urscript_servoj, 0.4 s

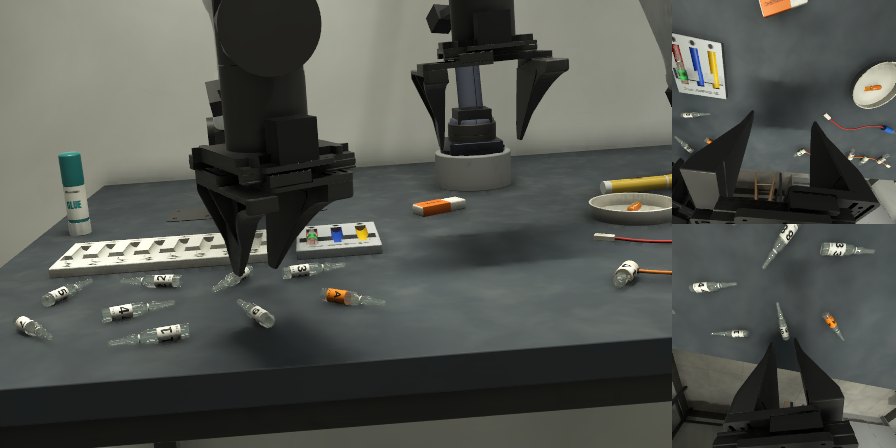R joints 7 43 61 77 90 -19, 466 -264 53, -1 0 -100, -44 90 0, 26. L joints 55 39 55 87 92 54, 269 -48 108, 3 3 -100, 2 100 3, 75. Camera 1046 -216 218, -97 3 -24, 4 100 -7
servoj([0.1234, 0.7495, 1.0658, 1.3392, 1.5708, -0.3339]) # right
rq_move(167) # right
servoj([0.9589, 0.6746, 0.9674, 1.5107, 1.6133, 0.9402]) # left
rq_move(0) # left

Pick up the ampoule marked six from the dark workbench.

servoj([0.1261, 0.7583, 1.1045, 1.2975, 1.5708, -0.3359]) # right
